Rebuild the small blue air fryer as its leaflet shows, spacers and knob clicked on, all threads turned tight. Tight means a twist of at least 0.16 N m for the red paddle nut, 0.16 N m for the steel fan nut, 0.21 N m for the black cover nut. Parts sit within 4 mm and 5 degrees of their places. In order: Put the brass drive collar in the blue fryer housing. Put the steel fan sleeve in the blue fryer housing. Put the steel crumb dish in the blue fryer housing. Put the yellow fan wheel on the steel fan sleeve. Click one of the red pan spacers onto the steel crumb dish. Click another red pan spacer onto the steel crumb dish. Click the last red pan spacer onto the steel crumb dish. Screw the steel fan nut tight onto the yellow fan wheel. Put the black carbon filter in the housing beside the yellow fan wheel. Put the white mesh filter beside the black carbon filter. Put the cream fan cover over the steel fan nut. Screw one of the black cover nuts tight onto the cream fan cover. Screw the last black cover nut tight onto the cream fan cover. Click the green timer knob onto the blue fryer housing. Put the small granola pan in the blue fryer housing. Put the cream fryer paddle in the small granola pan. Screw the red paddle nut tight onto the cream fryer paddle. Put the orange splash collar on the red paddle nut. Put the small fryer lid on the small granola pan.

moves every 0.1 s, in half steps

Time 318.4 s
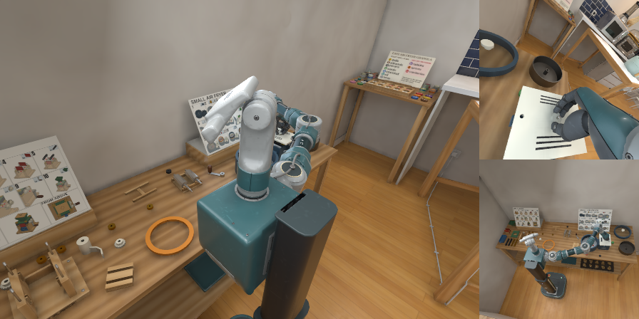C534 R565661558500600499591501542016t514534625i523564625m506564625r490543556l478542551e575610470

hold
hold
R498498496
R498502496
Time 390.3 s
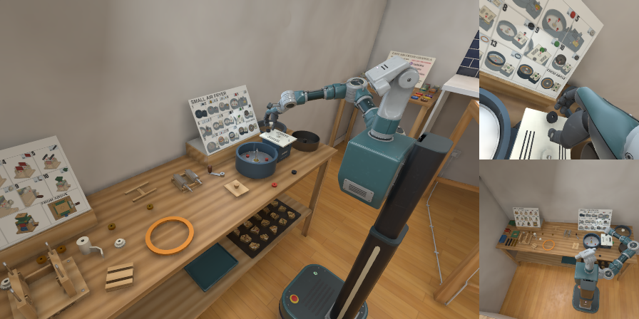C534 R555662575500600500450500587041t515519624i524575625m506575625r490540566l478539560e649594551

R533498433500470500500
R532498431500466500500
R529500434500464500500
R527500439499464498500
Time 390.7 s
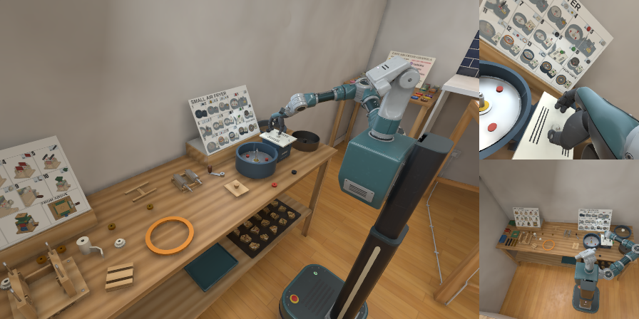C534 R562661562500600501431499572043t515518624i524576625m506576625r490540566l478539560e660594551

R529500443499464498500
R528498446500462500500e548504496
R528500447500462500500
R528500447500464500500
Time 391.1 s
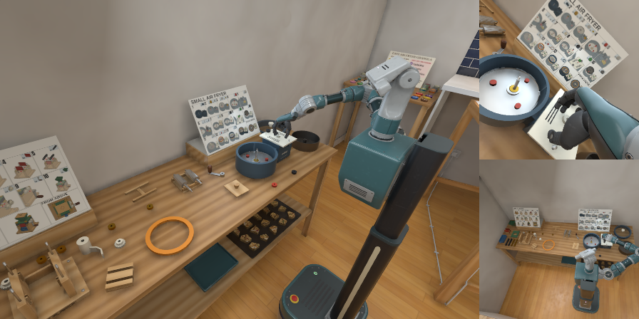C534 R568661551500600501414500551044t515518624i524576625m506576625r490540566l478539560e669595550

R529500449500464500500
R530498451499464498500
R531498453499464498500
R531500453500464500500
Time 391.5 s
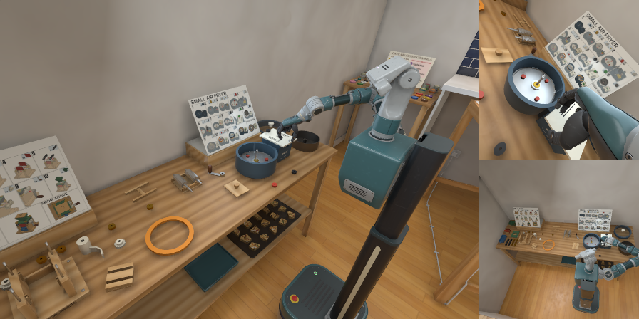C534 R574661541500600501404500527044t515518624i524576625m506576625r490540566l478539560e677598549

R532500452500462500500
R535504453500462500500e537510489
R535508453500464500500
R534520456499464498500
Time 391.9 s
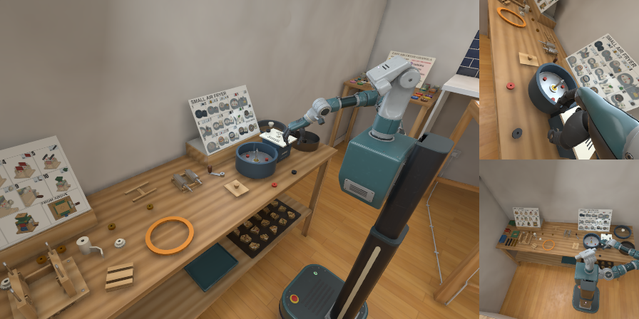C534 R581662532500600501400500500044t515518624i524576625m506576625r490540566l478539560e685600547

R530532458499464498500
R523548467499464498500
R518560475500464500500
R511576485500464500500
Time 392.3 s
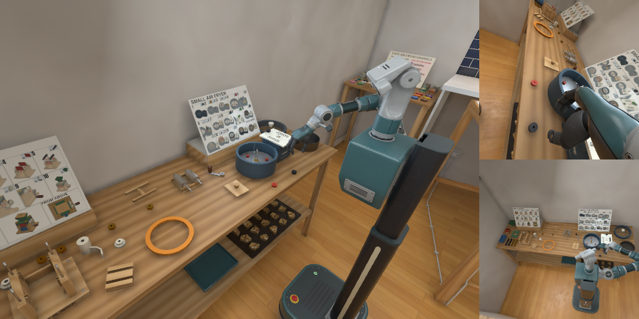C534 R586671525500600501403500474044t515518624i524576625m506576625r490540566l478539560e687605547

R503586492500466500500e477520512
R500584496499476498500e468518513
R499574498500488500500e478528509
R501558497e493534505
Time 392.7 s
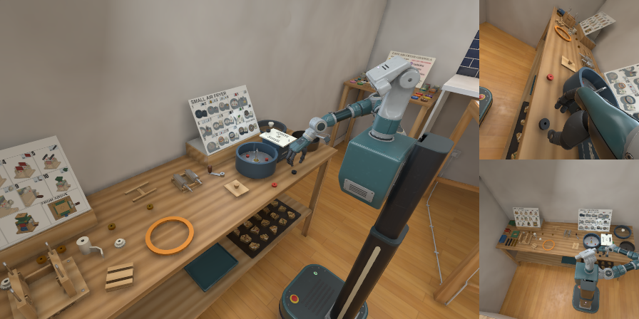C534 R587689524501600500410500457044t515518624i524576625m506576625r490540566l478539560e682609549

R501542497
R501522497
hold
hold
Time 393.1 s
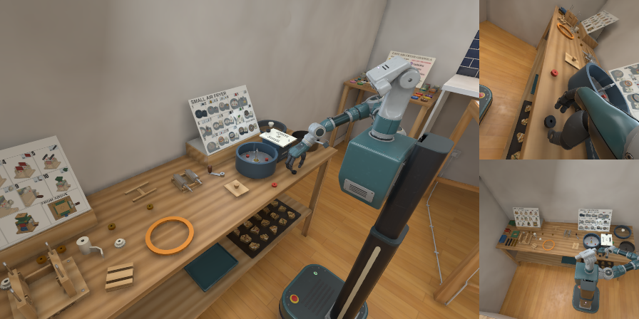C534 R587694524500600500410500457044t515518624i524576625m506576625r490540566l478539560e681613550

hold
R501516497
R501532497
R501534497
